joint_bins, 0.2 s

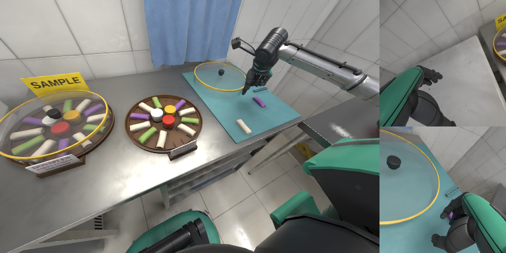R joints 84 89 -66 113 54 -92 86, 486 -493 90, 0 0 -100, 44 -90 0, 20, tips 15 22 125, 15 71 125, 7 43 74, -10 40 66, -21 39 59. L joints 120 109 -57 119 91 -102 27, 337 480 299, 0 0 -100, -94 -33 0, 96, tips 15 12 123, 21 -106 124, 4 -106 125, -13 -107 122, -28 -104 102. Torso joints 155. Base. Head -26 38. Camera 180 -38 388, 53 -34 -77, -43 -90 11

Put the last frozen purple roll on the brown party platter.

124 127 128 109 127 118 148 52 128 128 128 128 128 128 128 128 128 128 128 128 128 128 128 128 128 128 128 128 128 128 255 128 128 128 128 128 128 128 128 128 128 128 128 128 128 128 128 128 128 128 128 128
